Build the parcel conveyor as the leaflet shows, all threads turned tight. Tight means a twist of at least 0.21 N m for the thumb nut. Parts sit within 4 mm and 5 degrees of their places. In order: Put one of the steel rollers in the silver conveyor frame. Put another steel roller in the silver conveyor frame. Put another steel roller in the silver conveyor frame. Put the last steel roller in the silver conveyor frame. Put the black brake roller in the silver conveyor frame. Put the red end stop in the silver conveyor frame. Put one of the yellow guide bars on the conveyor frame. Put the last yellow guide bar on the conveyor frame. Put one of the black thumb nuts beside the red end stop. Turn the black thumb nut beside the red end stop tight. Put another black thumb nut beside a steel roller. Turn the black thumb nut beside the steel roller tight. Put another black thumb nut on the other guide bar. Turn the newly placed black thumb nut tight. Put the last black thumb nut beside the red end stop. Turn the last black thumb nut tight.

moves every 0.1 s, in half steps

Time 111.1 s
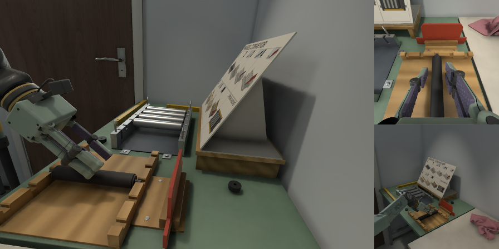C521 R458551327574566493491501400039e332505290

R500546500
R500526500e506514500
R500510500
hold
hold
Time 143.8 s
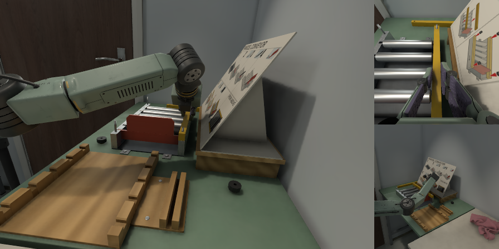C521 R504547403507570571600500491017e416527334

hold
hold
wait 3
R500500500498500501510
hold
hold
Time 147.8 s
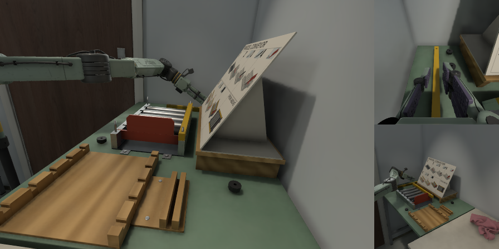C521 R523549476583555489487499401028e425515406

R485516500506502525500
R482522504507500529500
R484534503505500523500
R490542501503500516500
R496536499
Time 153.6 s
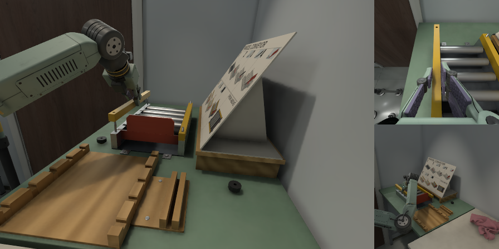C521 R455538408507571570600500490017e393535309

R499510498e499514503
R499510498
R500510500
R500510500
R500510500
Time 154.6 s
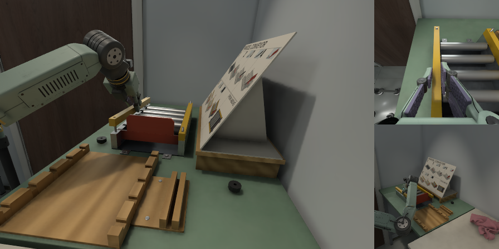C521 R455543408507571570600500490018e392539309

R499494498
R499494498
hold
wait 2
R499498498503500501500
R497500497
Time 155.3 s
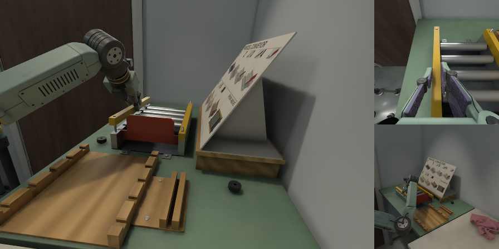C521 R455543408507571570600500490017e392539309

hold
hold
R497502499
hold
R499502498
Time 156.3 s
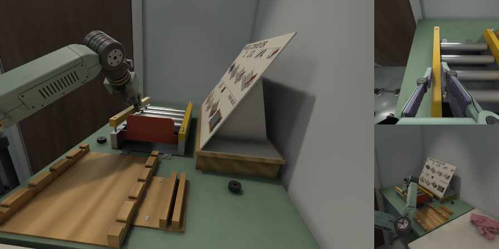C521 R455543408506571570600500491018e392539309

R497500499498500501500
hold
R499498498500500500500
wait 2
R499500498
R499504498
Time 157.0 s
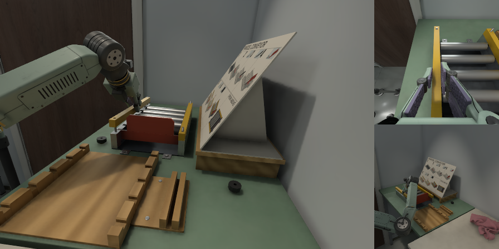C521 R455544408507571571600500491017e392540309

R499508498
R499510498
R499510498
R499510498
R499510498
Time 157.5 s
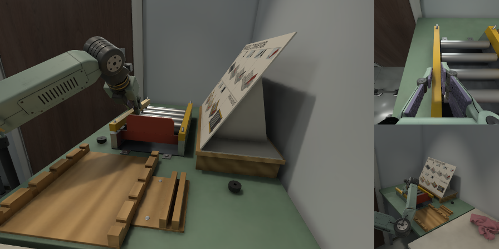C521 R455546408507570571600500491018e391542309

R499512498
hold
R500500500500500500500
R500500500498500501500
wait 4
R500500500498500501510
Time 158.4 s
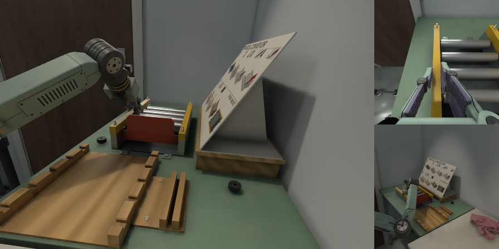C521 R455547408507570571600500491017e390542309

hold
hold
R500500500498500501500
hold
hold
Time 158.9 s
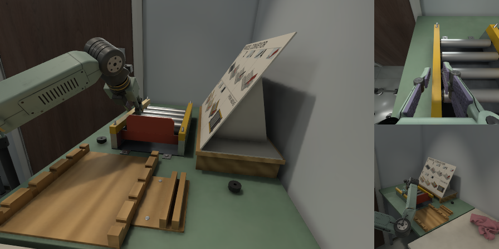C521 R455547408507571570600500491028e391541309

R500492500
R498484501
R497468499498504501500
R495456497494508502509
R486460490487516504500
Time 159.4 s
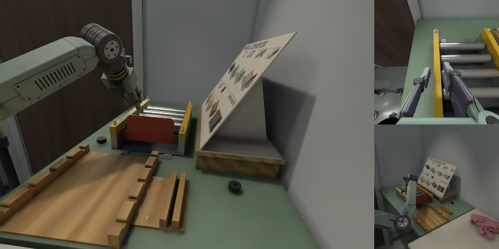C521 R455541407508572568599500488028e392536308

R478474484480526509500
R470492478474534510500
R466506473468540512500
R464512472466542513500
R464512472469544514500
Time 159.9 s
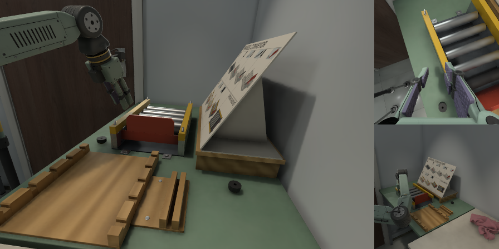C521 R447539401519588543590503456037e388516304

R461512470469546516500
R461512470472546517500
R459512471478546517500
R456512468483550518500
R456512468485550519500
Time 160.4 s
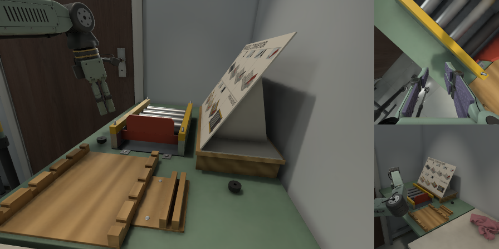C521 R434543392515598511557501418037e385498305

R458514467486552521500
R478516463487550519500
R499516456490548516500e492486501
R524516450494540514500
R542518449497536511500
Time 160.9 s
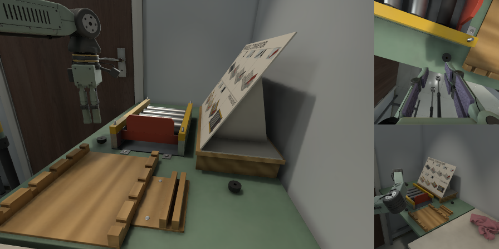C521 R432546382503600500520499402037e383491306

R538514462497524505500
R526508475499514503500
R513504487498506501500
R505502496
hold
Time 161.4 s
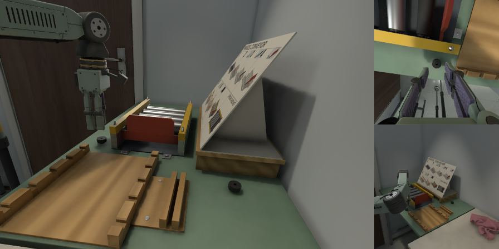C521 R438549376499600498507498400037e383492306

hold
hold
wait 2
R502516499502500499500
R502536499504500499500
R501552497
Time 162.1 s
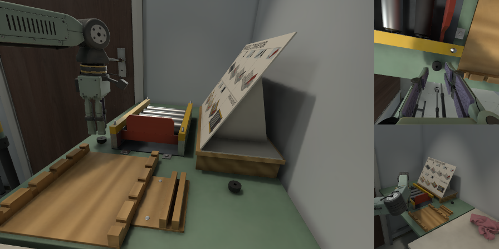C521 R439554376500600500507500400037e383494305

R501556497
R500544500
R500524500
R500508500
R500502500
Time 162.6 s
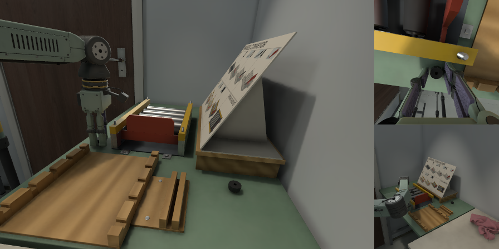C521 R439562375500600500508500400037e384498304

hold
R500500500500500500478
hold
hold
hold
hold
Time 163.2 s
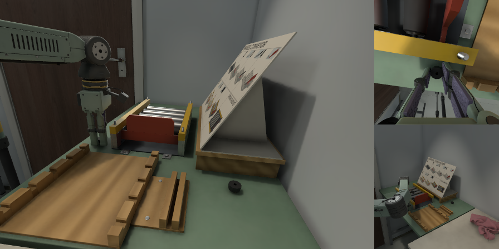C521 R439562375500600500508500400026e384498304

hold
hold
hold
hold
hold
R500492500
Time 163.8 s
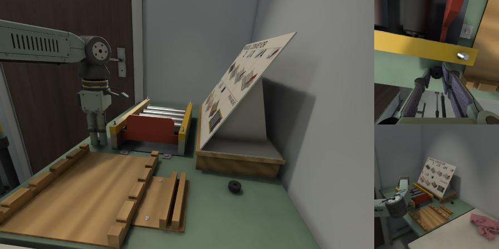C521 R439562375500600500508500400025e384498304

R500480500
R500454500
R502428499
R510412497500498500500
R521406493500496500500
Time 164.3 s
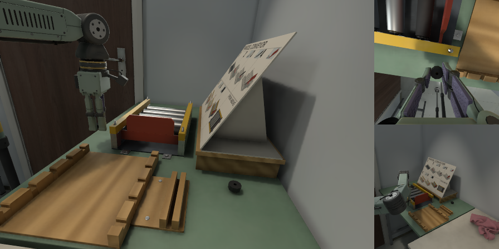C521 R439547375501600500508500400025e382492305

R540426487501494502500
R555452480499492503500
R552474479498494501500
R537490486497496499500
R518498492
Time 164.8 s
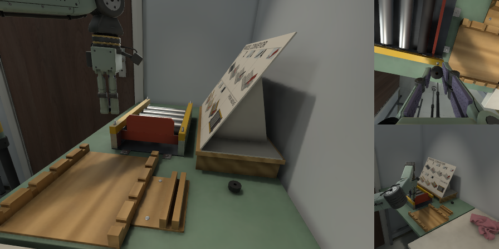C521 R451535371499600499513499401025e387488310

R508500498499498498500
hold
hold
hold
R500502500
R504506499502500499500
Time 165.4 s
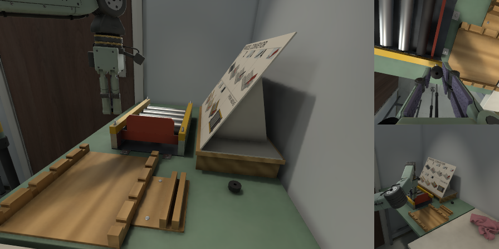C521 R452535371500600499514499401025e387488310

R506510500
R504510499
R500510500
R498510501
R500512500
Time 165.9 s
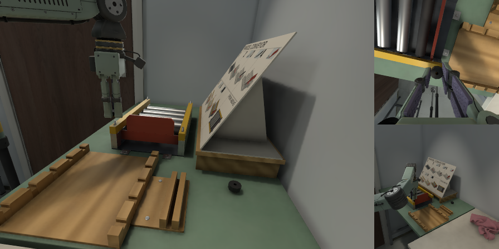C521 R452538370501600500514500401025e387489309

R500512500
R500512500
R500512500
R500512500
R500510500
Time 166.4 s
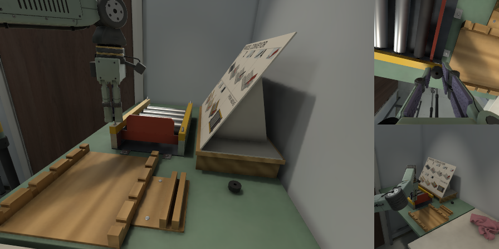C521 R452541370501600500514500401025e387491309

R500514500
R500500500
hold
hold
hold
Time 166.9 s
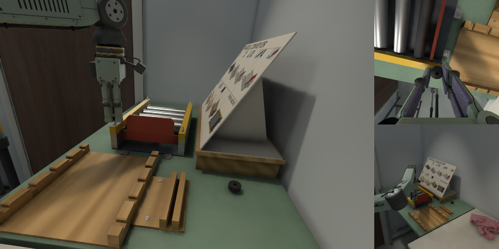C521 R452541370501600500514500401025e387491309

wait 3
R502500499
hold
R503504501
R501508502
R500512500
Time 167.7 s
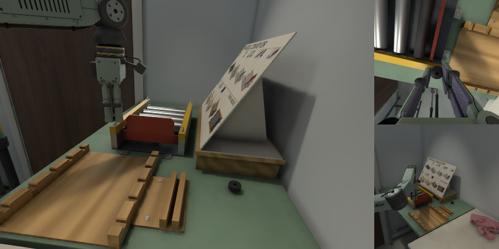C521 R453541370501600500514500401025e387491309

R500500500
hold
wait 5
R500502500
R500506500
R500508500
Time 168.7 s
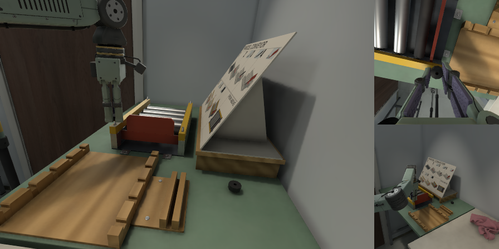C521 R453541370501600500514500401025e387491309

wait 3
R501508502
R503506501
R502506499
R501506497
R499508498
R497508499
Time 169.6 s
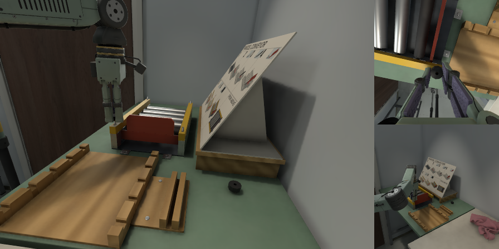C521 R453541371501600500514500401025e387491309

R497506499
hold
R496506501
R496508501
R499508503
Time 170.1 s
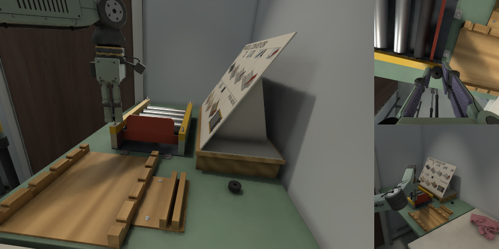C521 R452541371501600500514500401025e387490309

R501506504
hold
R503508503
R504506501
R506506500
